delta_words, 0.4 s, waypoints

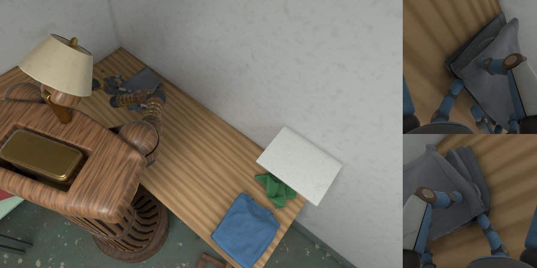R -338 1657 1202, 45 70 56, -27 70 -66, 48, tips 0 -34 179, 146 0 157, 0 34 179, -146 0 157. L -504 1656 1336, 45 69 56, 26 -71 66, 45, tips 0 32 179, 146 0 157, 0 -32 179, -146 0 157. Base. Camera 2520, 5 87 49, 100 -6 0

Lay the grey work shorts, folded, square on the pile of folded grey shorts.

R left 15 up 64 near 38 tipnear 5 cw 1 tipleft 5t500499500i500500500m500500500r500500500 L left 35 up 64 near 20 tipnear 5 cw 1 tipleft 6 close 1t500501500i500500500m500500500r499500500 B500500500
